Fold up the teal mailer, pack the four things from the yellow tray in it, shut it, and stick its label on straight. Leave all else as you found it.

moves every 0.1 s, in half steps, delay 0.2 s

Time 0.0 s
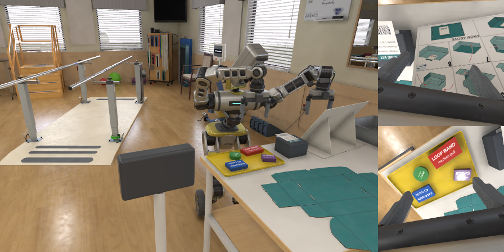C520 R580596541500600500599500511110e522554582 L673600571500600500599500511110e691557639

hold
R500496500 L500496500
R500484500e500484500 L500484500e500484500
R500466500e500466500 L500466500e500466500
R500452500e500456500 L500452500e500454500
R500446500e502454502 L500446500e498452498
R500450500e502454502 L500448500e498454500
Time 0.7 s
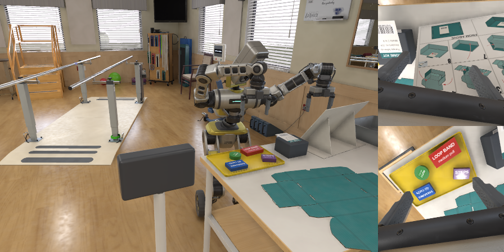C520 R580590541500600500599500511110e522550582 L673595571500600500599500511110e691554639

R500456500e500456500 L500456500e500456500
R500456500e500456500 L500458500e500456500
R500458500e500456500 L500460500e500458500
R500460500e500458500 L500460500e500458500
R500464500e498460498 L500462500e502460500
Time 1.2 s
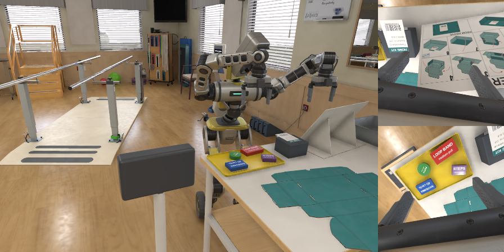C520 R580577541500600500599500511110e523538582 L673582571500600500599500511110e690542639

R500472500e495462497 L500472500e504464501
hold
hold
hold
hold
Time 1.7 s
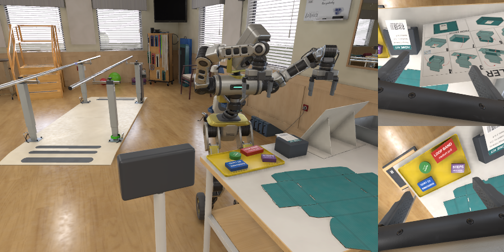C520 R580571541500600500599500511110e522528582 L673575571500600500599500511110e691532639

hold
L500498500
B500500495
B500500487
B500500477
B500500468
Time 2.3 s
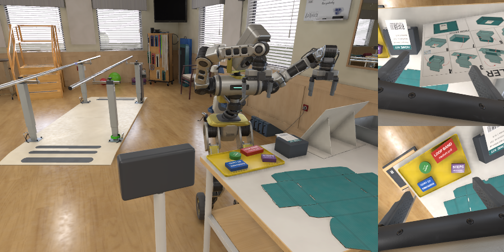C520 R580571541500600500599500510110e522529582 L672575570500600500599500511110e691533639

R498500500 L498500498 B500500459
B500500451
B500500443
R498498500 B500500436
B500500431
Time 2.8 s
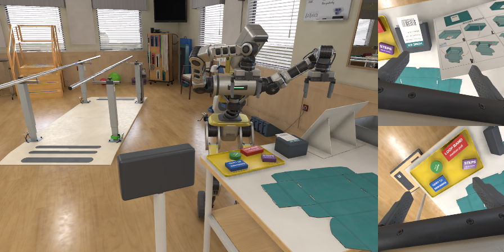C520 R565571541500600500600500498110e512529589 L660575559500600500600500498110e687532624

R498500500 B500500426
B500500422
L498500498 B500500419
B500500418
B500500417
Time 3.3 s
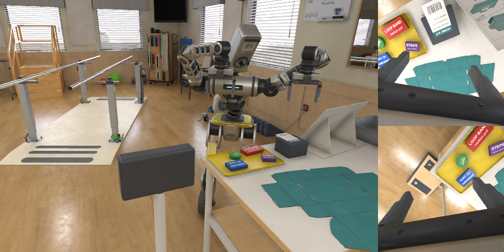C520 R535571548500600500596500472110e497529608 L632575540500600500596500472110e675532596

B500500418
B500500419
B500500422
B500500426
B500500432
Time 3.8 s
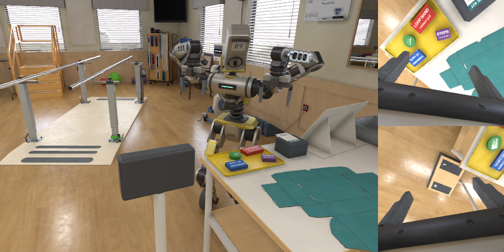C520 R504571566500600500583500444110e486529634 L594575528500600500583500444110e652532569

L502500500 B500500437
B500500444
B500500451
L502500500 B500500460
R502500498 B500500468
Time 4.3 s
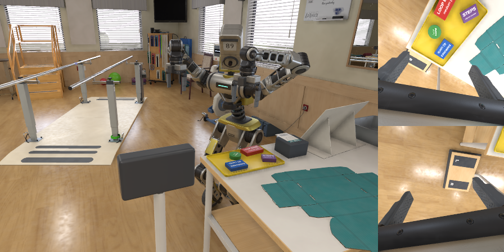C520 R483571586500600500567500425110e483529657 L561575528500600500567500426110e628532553

L502500500 B500500478
L502500500 B500500487
B502500496
L502500500 B512500500
R500500498 B527500501
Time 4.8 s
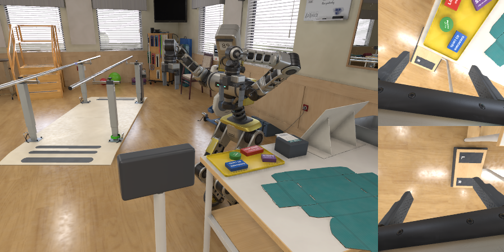C520 R476571596500600500558500419110e484529667 L548575530500600500558500419110e617532548

B543500500
L495502497 B553500500
B558500500
B557500500
B551500500
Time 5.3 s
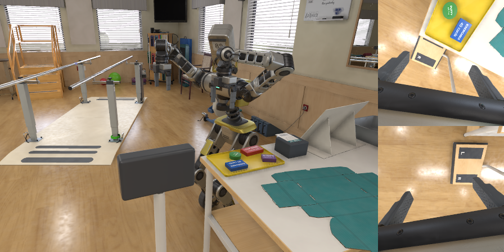C520 R463571587500600500558500419110e471529657 L535575521500600500558500419110e604533538

B540500500
B525500500
hold
hold
B500500500
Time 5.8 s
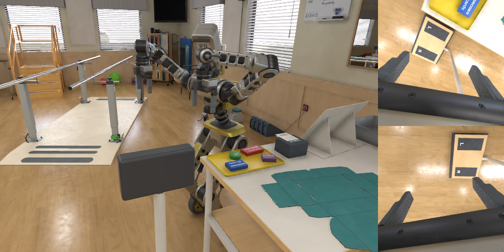C520 R443571572500600500558500419110e451529643 L515575506500600500558500419110e584532524

hold
R501504494497502496500
R512504489494506493500
R524504485492508489500
R528508476489512484500e495504503
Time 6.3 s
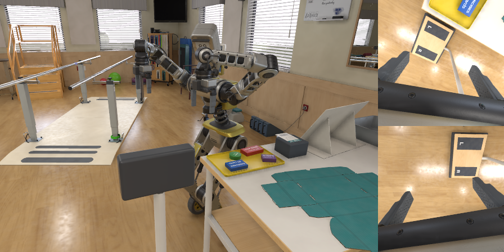C520 R443571572501600499558499418110e450529643 L515575506500600500558500419110e584532524

R535508471483516477500e493504507
R546506464480522471500e491506508
R553502461481526467500e489508508
R560496455481530459500e487508509
R566486452480536451500e484512511
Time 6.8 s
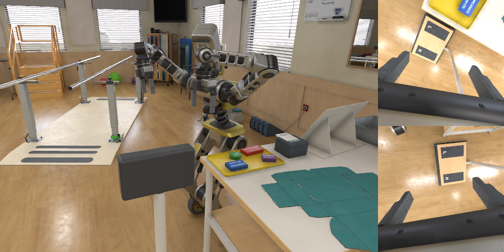C520 R452573565517598486545480413110e449530644 L515575506500600500558500419110e584533524

R568478452483542444500e482514512
R565466450487546437500e482514514
R561454449490552429500e480516514
R555444450496556419500e481518516
R541434451503558412500e481518516
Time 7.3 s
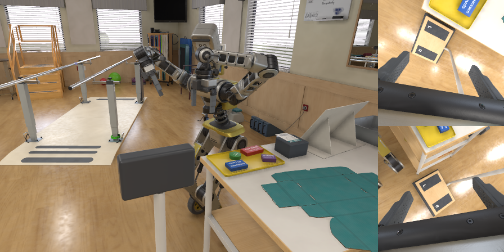C520 R469568552548578460497456410110e445533646 L515575506500600500558500419110e584532524

R523428452507558405500e479520517
R503430456514560397500e479520518
R482434461521560392500
R462446463528558386500
R443462469533558381500
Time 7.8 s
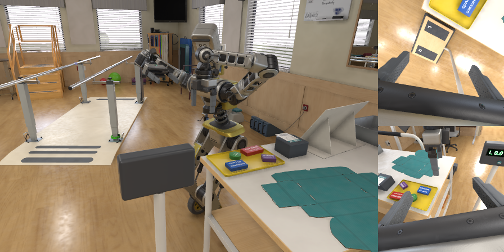C520 R478551540564531429427494432110e440538651 L515575506500600500558500419110e584532524

R427486474536558376500
R415510484538558376500
R411540495542556375500
R412564508544556377500
R412586520545560381500
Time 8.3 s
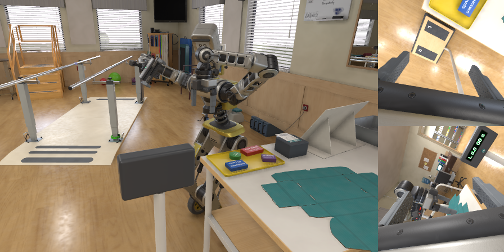C520 R462544532532501405452587485110e435544656 L515575506500600500558500419110e584532524

R413600536544564387500
R419608551544568395500
R426610566544570403500
R439610582545570409500
R455606593545570418500
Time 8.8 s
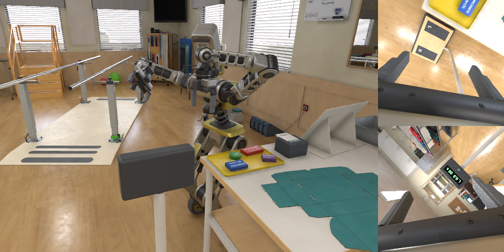C520 R439567539489531405558579519110e431550662 L515575506500600500558500419110e584532524

R474600601544570426500
R491590608543566432500
R506576609545562440500
R518564609544558446500
R525550605544554454500
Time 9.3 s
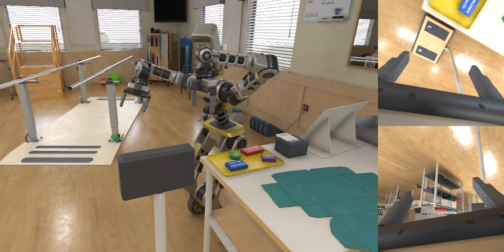C520 R429594564479577440598514484110e429553669 L515575506500600500558500419110e584532524

R528540600543548461500
R529530594542542465500
R528524588541538469500
R525522583538534474500
R521520575536528476500
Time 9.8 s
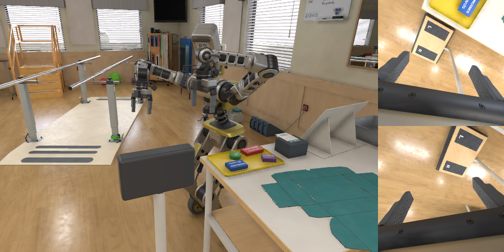C520 R436607592497598482580491440110e429553673 L515575506500600500558500419110e584532524

R517516566531522480500
R512514551525518485500
R509510537518514488500
R504506522511508492500
R502502510
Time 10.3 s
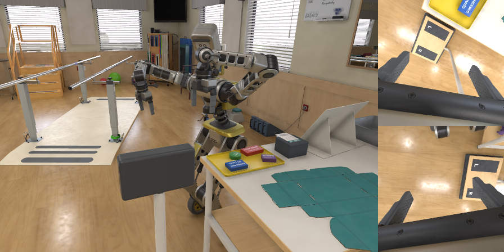C520 R441611610516598510561498421110e429555677 L515575506500600500558500419110e584532524

R500500502502500500500
hold
hold
hold
hold
